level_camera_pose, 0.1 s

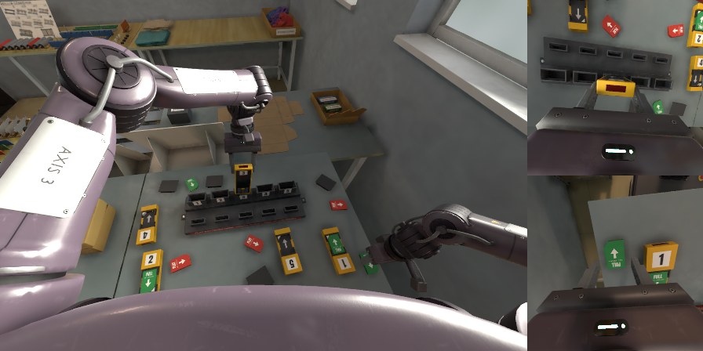R 356 653 135, 0 100 0, -99 0 -15, 58. L -71 500 389, -5 94 -33, -98 -11 -16, 58. Base. Head 0 54. Camera 1551, 0 81 58, 100 0 0
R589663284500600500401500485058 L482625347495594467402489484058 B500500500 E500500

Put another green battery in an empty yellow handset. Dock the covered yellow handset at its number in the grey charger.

R588663284500600501401500485058 L482626347498594467402492484048
